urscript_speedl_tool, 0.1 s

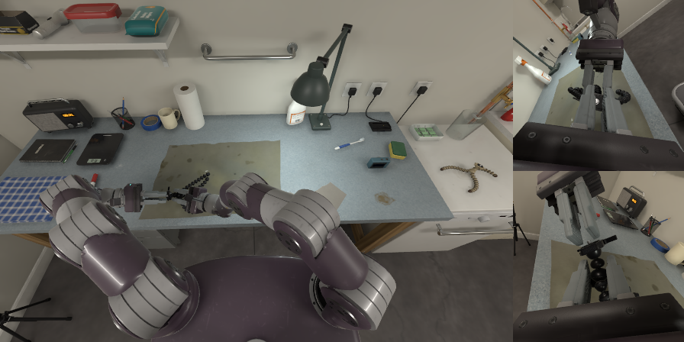R -312 735 407, -90 26 35, 16 -55 82, 26. L -352 704 380, 95 27 16, -9 73 -68, 15. Camera 844, 0 81 58, 100 0 0

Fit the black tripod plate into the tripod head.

speedl(in_tool([0.000, 0.000, 0.000, 0.00, 0.00, 0.00]), a=5) # right
rq_move(254) # right
speedl(in_tool([-0.020, -0.097, -0.035, -0.15, 0.00, 0.19]), a=5) # left
rq_move(216) # left
